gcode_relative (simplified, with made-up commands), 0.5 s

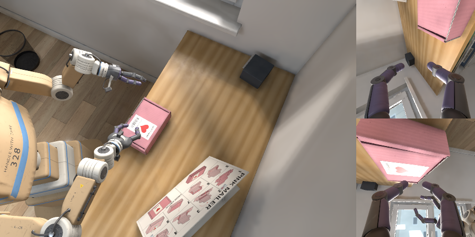R 544 -16 116, 39 63 -67, -85 52 0, 30, tips 0 -24 146, 0 22 147. L 623 167 166, 85 -29 -43, -34 32 -89, 50, tips 0 34 146, 0 -33 147. Base. Camera 654 -402 1152, 9 35 -93, 97 -22 1

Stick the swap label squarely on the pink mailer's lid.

T1 G91 G1 X-67.1 Y-45.6 Z51.2 A0.0 B0.0 C0.0 S50.0
T1 M100 (thumb) 0.0 -8.4 0.0
T1 M100 (index) 0.0 8.9 0.0
T2 G91 G1 X-1.1 Y-1.0 Z0.8
